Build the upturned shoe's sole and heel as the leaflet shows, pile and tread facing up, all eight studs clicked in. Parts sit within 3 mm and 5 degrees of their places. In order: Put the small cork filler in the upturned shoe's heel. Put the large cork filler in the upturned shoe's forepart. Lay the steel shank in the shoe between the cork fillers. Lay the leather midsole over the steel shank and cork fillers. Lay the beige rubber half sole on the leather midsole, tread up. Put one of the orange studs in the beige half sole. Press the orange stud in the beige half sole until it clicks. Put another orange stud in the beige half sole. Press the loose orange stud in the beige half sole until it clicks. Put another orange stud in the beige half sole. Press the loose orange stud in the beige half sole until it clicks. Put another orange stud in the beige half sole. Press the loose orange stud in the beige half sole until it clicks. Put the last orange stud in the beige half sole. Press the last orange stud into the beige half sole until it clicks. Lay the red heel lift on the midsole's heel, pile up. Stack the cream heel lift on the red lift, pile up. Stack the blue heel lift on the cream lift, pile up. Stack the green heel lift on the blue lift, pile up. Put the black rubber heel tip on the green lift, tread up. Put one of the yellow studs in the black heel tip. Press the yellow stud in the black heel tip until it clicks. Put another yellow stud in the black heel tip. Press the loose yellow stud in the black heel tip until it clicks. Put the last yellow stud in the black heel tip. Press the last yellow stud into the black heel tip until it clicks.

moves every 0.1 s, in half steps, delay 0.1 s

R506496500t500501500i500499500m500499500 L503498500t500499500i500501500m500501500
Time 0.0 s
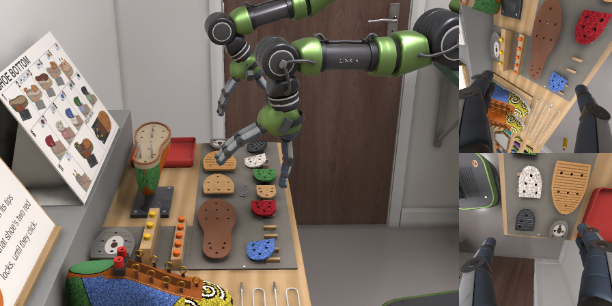C524 R510640648500600500402500481126t500425646i512574647m488574647e573554658 L510631531453588491586548516126t500575645i512426647m488426647e607568550

R503498500497496503500t500509500i500491500m500491500 L504496501500506503500t500491500i500509500m500509500
R499498499493488507500t500512500i500488500m500488500 L506494500499514504500t500488500i500512500m500512500
R494500497484474512500t500511500i500489500m500489500 L511490500497530508500t500489500i500511500m500511500
R489500494477460519500t500510499i500490499m500490499 L518484502494546511500t500489500i500511500m500511500
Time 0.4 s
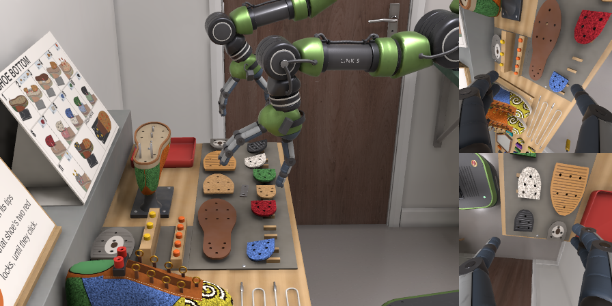C524 R509640647498600498402498478112t500435646i512564647m488564647e574555658 L510631532452587493586549513113t500566646i512436647m488436647e607569550

R490496496473444526500t500511500i500489500m500489500 L528478503491562514500t500489500i500511500m500511500
R496490496471434531500t500511500i500489500m500489500 L541472505488572517500t500489500i500511500m500511500
R506482500474426531500t500512500i500488500m500488500 L554470504484578515500t500489500i500511500m500511500
R518474505478422529500t500511500i500490500m500490500 L566470503481582512500t500489500i500511500m500511500
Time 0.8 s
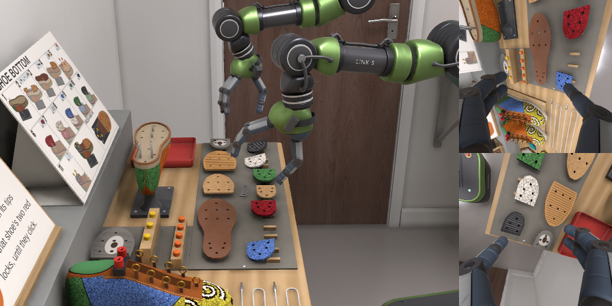C524 R507640646488597481415480452088t500447646i512551647m488551647e582564660 L514627532445583506581555482088t500553646i512448647m488448647e614575550

R534468512484418529500t500509500 L578470500479582510500t500495500i500504500m500504500
R546464519488418528500t500502500i500498500m500498500 L589470497477582505500t500483498i500513499m500513499
R560458528494416525500t500509499i500493499m500493499 L601470495474582502500t500497500i500503500m500503500
R572452534500416525500t500520497i500484498m500484498 L610468493470580498500t500484498i500513499m500513499
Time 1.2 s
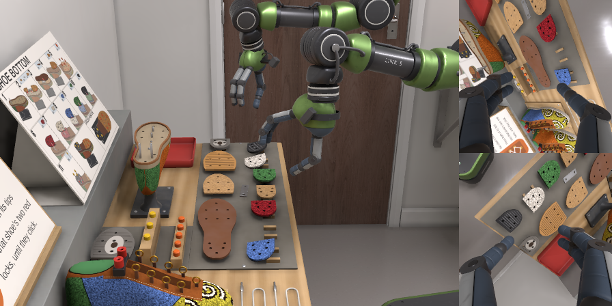C524 R511635648485593465447463423071t500456646i512544647m488544647e595576663 L526622533447582522561555443064t500540645i512459647m488459647e626582551

R586448542507414521500t500506500i500495500m500495500 L619468488468578495500t500506500i500497500m500497500
R597444551512416521500t500493501i500504501m500504501 L625466485466576491500
R604442558520418517500t500487501i500509501m500509501 L630466480466574488500
R609438564522422515500 L632464475465570484500
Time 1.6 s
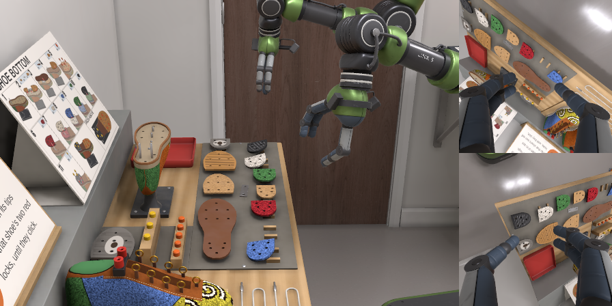C524 R524626654491592463493462408060t500462646i512539647m488539647e611585667 L545617531460588527531541414065t500542645i512460647m488460647e640588553

R609436567528426512500 L632464473464566482500t500501500
R609436570531432509500 L631462471465562481500
R609434570534436506500 L629460470465556478500
R608432571535442505500 L628456468466552477500
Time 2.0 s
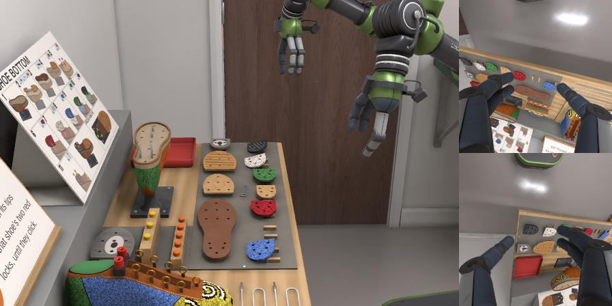C524 R541616665497597474533477408069t500456645i512542647m488542647e627591669 L566612527477595521500521402069t500544645i512458646m488458646e652591556

R602432568534448503500 L622454468466548477500
R594436565532456502500 L614456471469544477500
R578446552528466500500 L595462475474534478500
R559458541521474499500 L571470481480526483500
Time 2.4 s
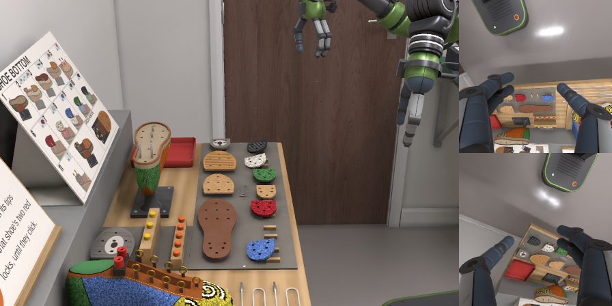C524 R557606677499600492558494419069t500456645i512542647m488542647e641593670 L586605522493600507475505403069t500544645i512458646m488458646e662593559

R538474525514484497500 L544480488487516490500
R520486514
L509496497497502497500
hold
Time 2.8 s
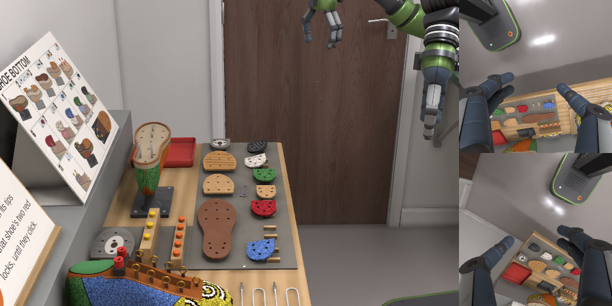C524 R563602681500600500565500424069t500456645i512542647m488542647e647593670 L593602519499600500467500406069t500544645i512458646m488458646e667593561

hold
hold
hold
hold
R503498500 L504498501
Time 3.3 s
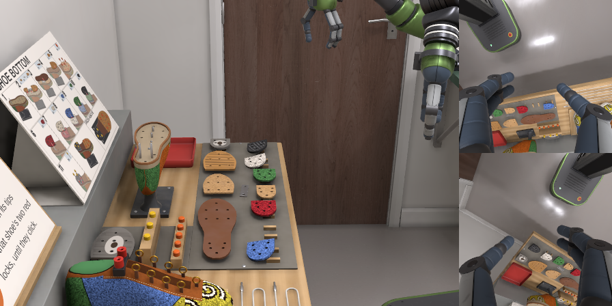C524 R563602681500600500565500424069t500456645i512542647m488542647e647593670 L593602519500600500467500406069t500544645i512458646m488458646e667593561

R504498499
hold
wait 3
R501500501 B502501499
B509504497
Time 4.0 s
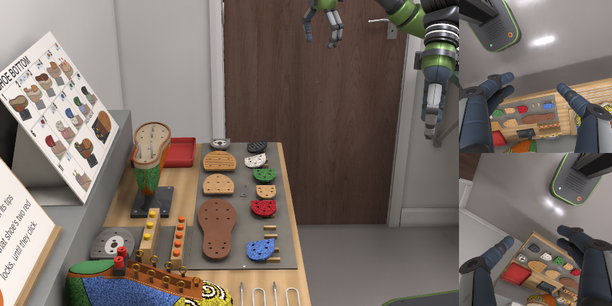C524 R564601681500600500565500424069t500456645i512542647m488542647e647593670 L593602519500600500467500406069t500544645i512458646m488458646e667593561

B519508494
R497500497 B528511491
B537515488
B545518485
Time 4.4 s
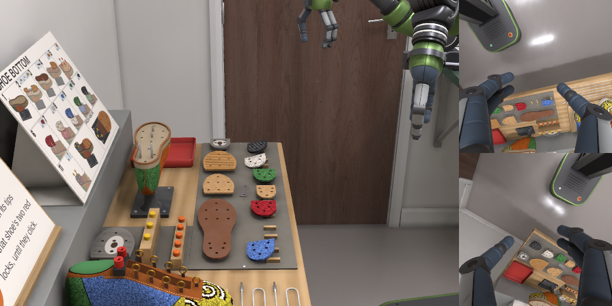C524 R558601679500600500564500423069t500456645i512542647m488542647e642593667 L585601517500600500465500406069t500544645i512458646m488458646e660593557

L496502496 B551520483
B555521482
B559523481
B561524480
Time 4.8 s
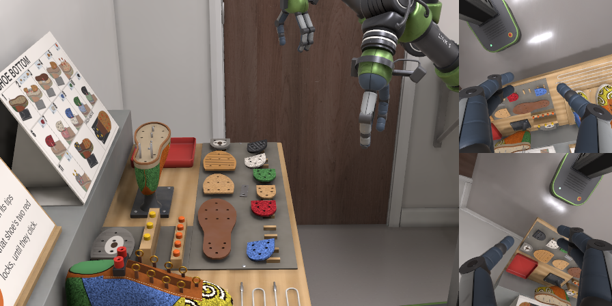C524 R541602672500600500560500420069t500456645i512542647m488542647e625593657 L559602509500600500461500408069t500544645i512458646m488458646e639593547

B561524479
B560524480
B557523481
B553521482
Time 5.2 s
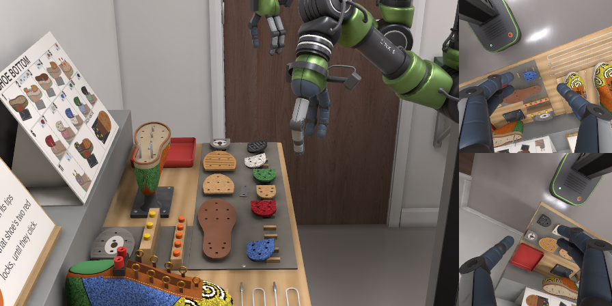C524 R521602666501600500555500416069t500456645i512542647m488542647e605593646 L530602502500600500455500410069t500544645i512458646m488458646e612593535

B547518484
B540516487
B532513490
B523509492
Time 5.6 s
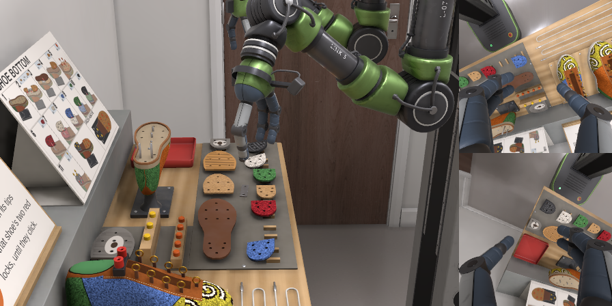C524 R506602662501600500551500414069t500456645i512542647m488542647e588593638 L508602497500600500452500412069t500544645i512458646m488458646e590593527

B513505495
hold
hold
hold
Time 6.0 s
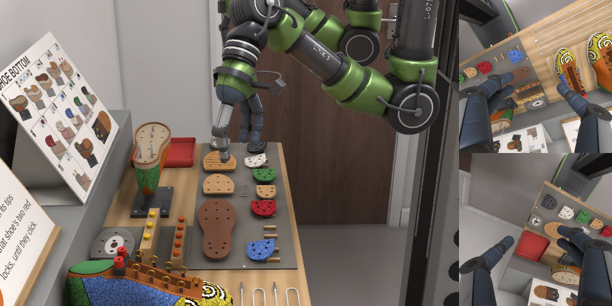C524 R502602661501600500550500414069t500456645i512542647m488542647e583593635 L502602497500600500451500413069t500544645i512458646m488458646e583593525

hold
hold
hold
hold
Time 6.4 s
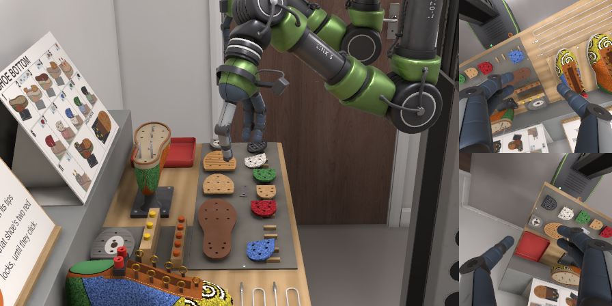C524 R503602662500600500550500414069t500456645i512542647m488542647e582593636 L503602497500600500451500413069t500544645i512458646m488458646e582593525

hold
hold
hold
hold
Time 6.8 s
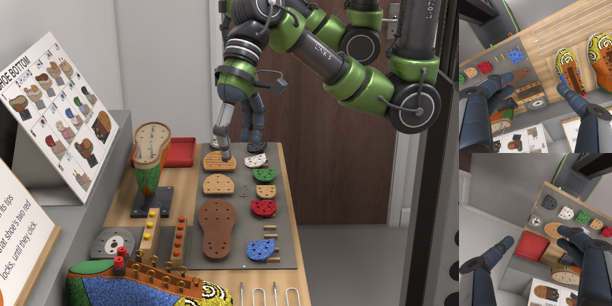C524 R502602661500600500550500414069t500456645i512542647m488542647e582593635 L502602497500600500451500413069t500544645i512458646m488458646e582593524

hold
hold
Lt500501500i500499500m500499500
Lt500507502i500492502m500492502
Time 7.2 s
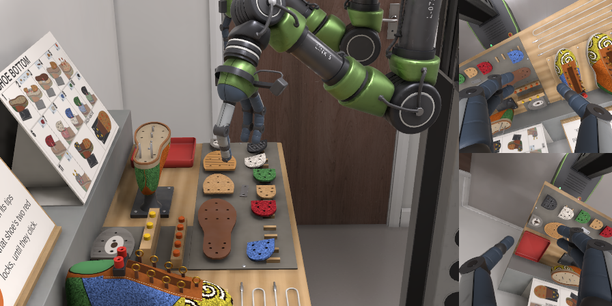C524 R502602661501600500550500414069t500456645i512542647m488542647e582593636 L502602497500600500451500413069t500544645i512458646m488458646e582593524

Lt500517503i500483502m500483502
Lt500524502i500473501m500473501
Lt500523499i500480499m500480499
Lt500516498i500484498m500484498
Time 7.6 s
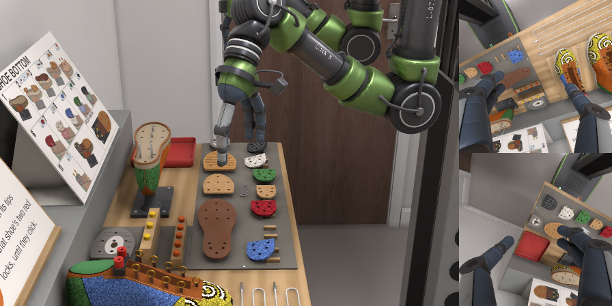C524 R502602661500600500550500414069t500456645i512542647m488542647e582593636 L503602497500600500451500413109t500563648i512437649m488437649e582593525

Lt500508498
hold
hold
R509514475500490500500t500505500i500495500m500495500 L520506475500490500500t500494500i500506500m500506500
R514532448500480500500 L539514448500478500500t500489500i500512500m500512500
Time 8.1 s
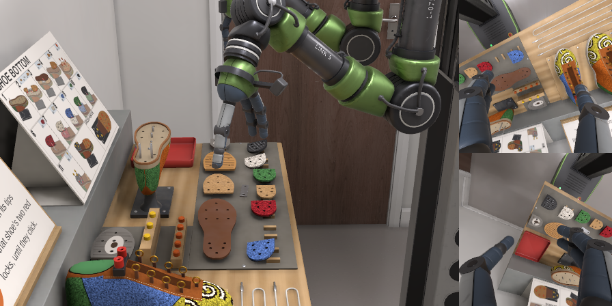C524 R502602661501600500550500414069t500456645i512542647m488542647e582593636 L502602497500600500451500413126t500575646i512426647m488426647e582593524

R520552414500470500500t500505500i500495500m500495500 L562522415500466500500t500489500
R526562394500462500500t500508499i500494499m500494499 L574528395500458500500t500490499i500510499m500510499
R528570382500458500500t500501500i500499500m500499500 L583530384500452500500t500490499i500510499m500510499
R528574379499456501500 L584534380499450499500t500489500i500511500m500511500
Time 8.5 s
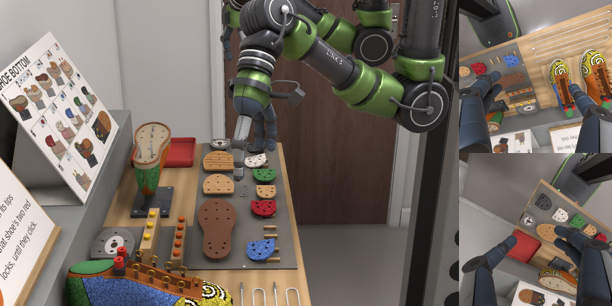C524 R504608651501600500561500421058t500462645i512537647m488537647e591593635 L510605486500600501464501407107t500563646i512439647m488439647e587593526

R526576377499454501500 L583532381497450500500t500488500i500512500m500512500
R528576379499454501500 L580532387497452500500t500488499i500512498m500512498
R528574379497454500500 L570526405497460500500t500489495i500512494m500512494
R528574379497454500500 L554520426499470499500t500488489i500512488m500512488
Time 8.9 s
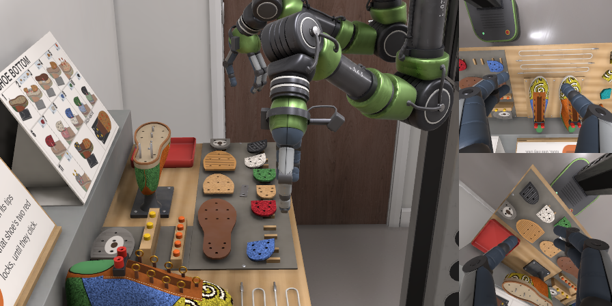C524 R509620631501600501579500439058t500462645i512537647m488537647e602591640 L523610468500600501490501400079t500549646i512453646m488453646e588593527

R528574379497454500500 L533512454499482499500t500487485i500513486m500513486
R526576377497454500500 Lt500488488i500511489m500511489
R526576377497454500500 Lt500489493i500511494m500511494
R526576377497456500500 Lt500490497i500510498m500510498
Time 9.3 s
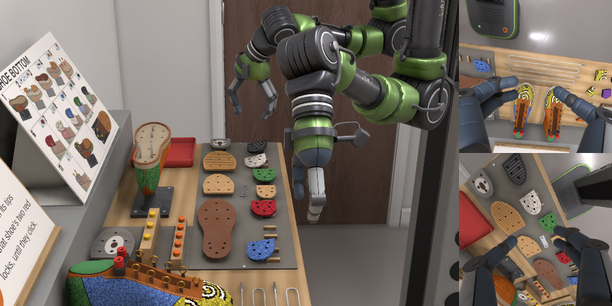C524 R513632612501600501592500460058t500462645i512537647m488537647e603590646 L529613458500600501504501400047t500533632i512469632m488469632e587593527

R525576379499456501500 L503498500t500494500i500505500m500505500
R526580383499456501500 Lt500495500i500505500m500505500
R523592400497460500500 Lt500495500i500504500m500504500
R518602421497468500500 Lt500495498i500504499m500504499
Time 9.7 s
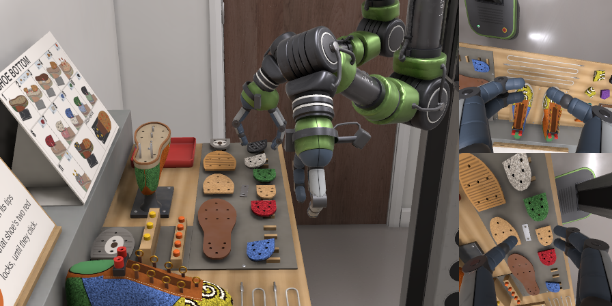C524 R517644593500600502599500484058t500462645i512537647m488537647e597591648 L530613458500600500504500400030t500524630i512477630m488477630e587593527

R511596451497478500500 Lt500497500i500502500m500502500
R506580475 Lt500494498i500504499m500504499
R503550492497494500500 Lt500501501i500500501m500500501
Lt500501501
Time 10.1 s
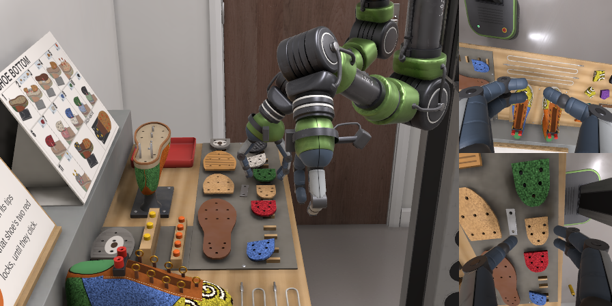C524 R519659583500600501600500498058t500462645i512537647m488537647e593592646 L530613458500600500504500400021t500519629i512481630m488481630e587593527

Li500499501m500499501
R501502501
hold
hold
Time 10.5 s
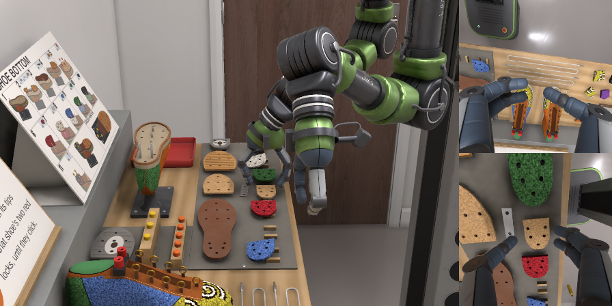C524 R519663582500600500600500499058t500462645i512537647m488537647e593592646 L530613458500600500504500400022t500520630i512481631m488481631e587593527

R504512501
R507524502
R507534502
R504534501
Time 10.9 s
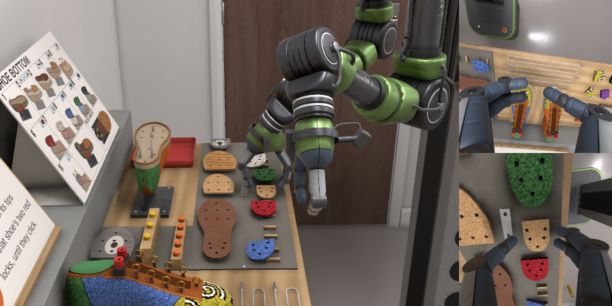C524 R520665582500600500600500499058t500462645i512537647m488537647e593592646 L530613458500600500504500400022t500520630i512481631m488481631e587593527

R504524501
hold
hold
R501500501
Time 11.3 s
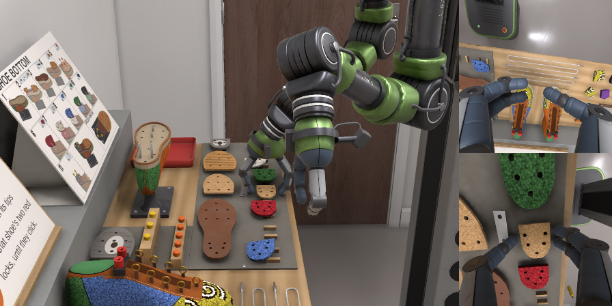C524 R520669582500600500600500499058t500462645i512537647m488537647e593592645 L530613458500600500504500400022t500520630i512481631m488481631e587593527

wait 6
R500500503t500505500i500495500m500495500
hold
Rt500505500i500495500m500495500
Rt500505500i500495500m500495500
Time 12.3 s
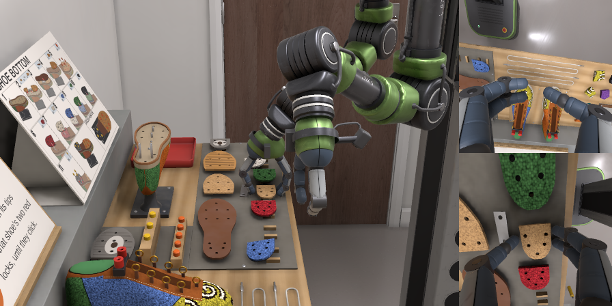C524 R520669583500600500600500499051t500465645i512533647m488533647e593592645 L530613458500600500504500400022t500520630i512481631m488481631e587593527

Rt500505500i500495500m500495500
R503498500t500505500i500495500m500495500
Rt500499500i500499500m500499500
Rt500510497i500493498m500493498
Rt500520494i500485496m500485496
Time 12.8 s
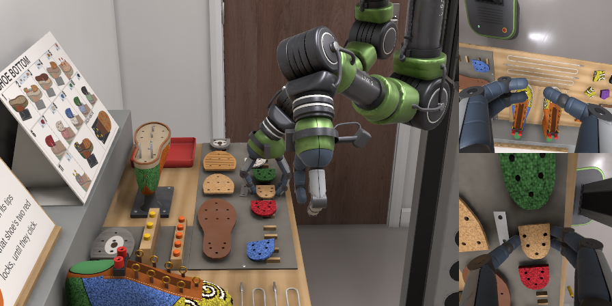C524 R520669583500600500600500499045t500468646i512530647m488530647e593592645 L530613458500600500504500400022t500520630i512481631m488481631e587593527

Rt500528490i500479494m500479494
R500486500
R500462500i500478494m500478494
R490432496
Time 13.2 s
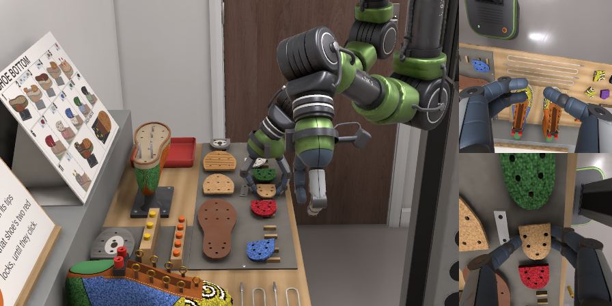C524 R520668582500600500600500499041t500471644i512529646m488529646e593592645 L530613458500600500504500400022t500520630i512481631m488481631e587593527

R475410491
R455396482
R434390475
R420388466
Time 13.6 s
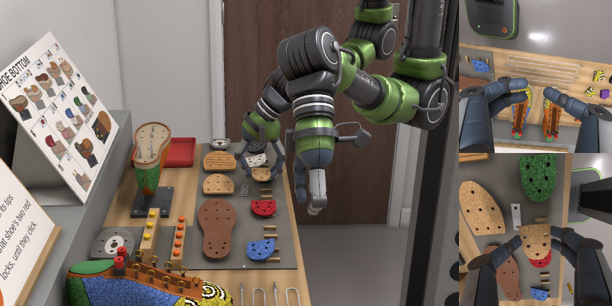C524 R515654581500600500600500499041t500471644i512529646m488529646e592592644 L530613458500600500504500400022t500520630i512481631m488481631e587593527

R413390465
R409390463
R409390463
R404394464
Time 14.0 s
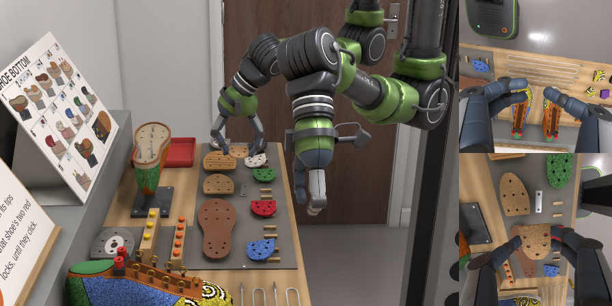C524 R501637575500600500600500499041t500471644i512529646m488529646e583593634 L530613458500600500504500400022t500520630i512481631m488481631e587593527

R397402463
R389424463
R379450461
R385476467
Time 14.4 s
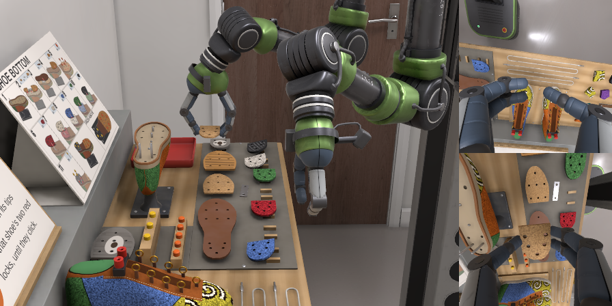C524 R484623568501600500600499499041t500471644i512529646m488529646e568591622 L530613458500600500504500400022t500520630i512481631m488481631e587593527

R401492476
R432500485
hold
hold
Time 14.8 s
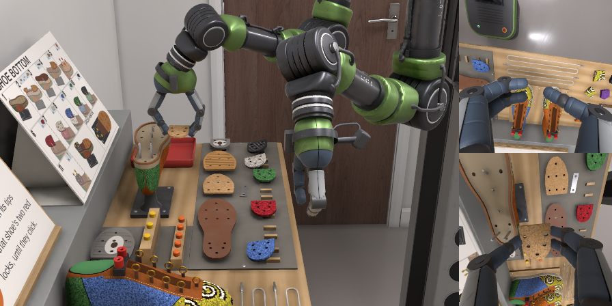C524 R469621564501600501600499499041t500471644i512529646m488529646e555586614 L529613457500600501504501400022t500520630i512481631m488481631e587593527

hold
R501500501 L503498503
R501500501
R499500501
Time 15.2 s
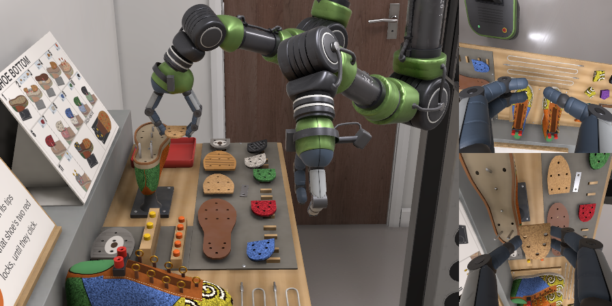C524 R468621564500600500600500499041t500471644i512529646m488529646e554585613 L530613458500600501504501400022t500520630i512481631m488481631e587593527

R483500503
R463502505501500499500
R443504505500500497500
R433506506500500497500
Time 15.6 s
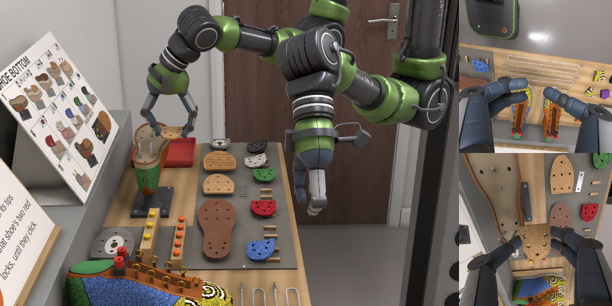C524 R465622564501600501600499499041t500471644i512529646m488529646e552584612 L530613458500600501504501400022t500520630i512481631m488481631e587593527

R432510504500500497500
R439512506
R453516506
R469516505500500500500
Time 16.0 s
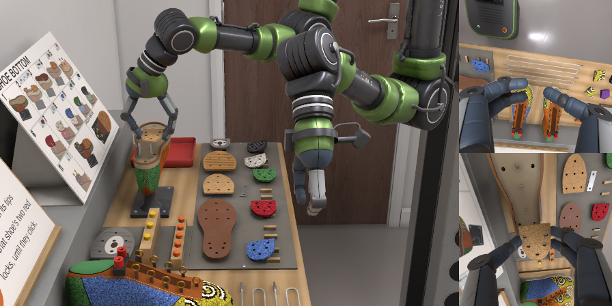C524 R454624564503600501600497499041t500471644i512529646m488529646e543580610 L529613458500600501504501400022t500520630i512481631m488481631e587593527

R484516504
R494512503
hold
hold
